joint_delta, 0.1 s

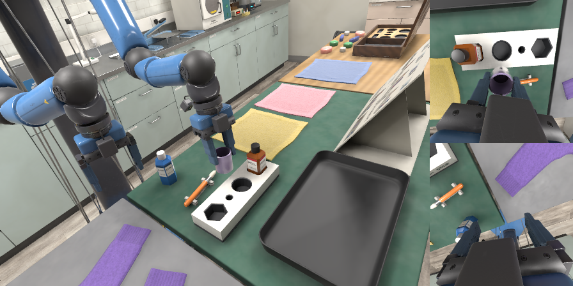R joints -27 22 87 0 -109 27, 510 1 142, 0 0 -100, 0 -100 0, 94. L joints 2 23 80 1 -93 -4, 609 236 115, 17 0 -99, -2 -100 0, 46. Torso joints 797. Base. Camera 1055 -47 507, -71 43 -56, 59 79 -15

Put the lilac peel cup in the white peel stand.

L503574382501545494497 B500500500
